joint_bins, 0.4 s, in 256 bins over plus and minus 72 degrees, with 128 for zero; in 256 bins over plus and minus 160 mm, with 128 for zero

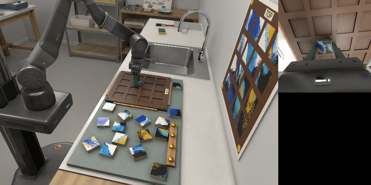R joints -33 41 84 0 56 35, 525 225 47, 0 0 -100, -3 -100 0, 57. Torso joints 487. Base. Camera 675 -714 642, -11 81 -58, 98 17 5

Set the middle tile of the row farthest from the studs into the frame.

134 119 134 128 131 118 145 128 128 128 128
